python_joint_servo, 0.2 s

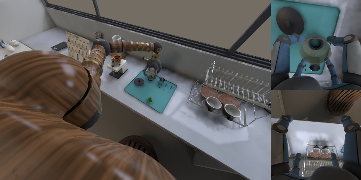R joints 102 97 -62 135 115 -104 -15, 365 -470 1302, 0 0 -100, 61 79 0, 195, tips 0 -110 179, 109 0 179, 0 109 179, -109 0 179. L joints 46 83 -99 87 83 -81 -88, 751 296 974, 0 0 -100, 63 77 0, 108, tips 0 63 179, 64 0 179, 0 -65 179, -64 0 179. Torso joints 416. Base. Camera 95 40 1649, 47 33 -82, 57 -82 0
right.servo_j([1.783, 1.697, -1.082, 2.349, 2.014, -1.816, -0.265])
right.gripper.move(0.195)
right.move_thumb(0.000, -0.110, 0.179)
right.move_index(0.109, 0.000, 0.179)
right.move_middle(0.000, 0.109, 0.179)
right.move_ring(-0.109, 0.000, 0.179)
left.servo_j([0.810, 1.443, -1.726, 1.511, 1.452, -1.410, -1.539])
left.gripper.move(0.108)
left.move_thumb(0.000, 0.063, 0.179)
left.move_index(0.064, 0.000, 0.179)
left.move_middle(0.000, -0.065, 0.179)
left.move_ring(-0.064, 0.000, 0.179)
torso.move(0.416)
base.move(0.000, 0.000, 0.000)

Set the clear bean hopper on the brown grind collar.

left.servo_j([0.811, 1.443, -1.726, 1.510, 1.452, -1.410, -1.540])
left.gripper.move(0.091)
left.move_thumb(0.000, 0.049, 0.176)
left.move_index(0.044, 0.000, 0.175)
left.move_middle(0.000, -0.044, 0.175)
left.move_ring(-0.045, 0.000, 0.175)
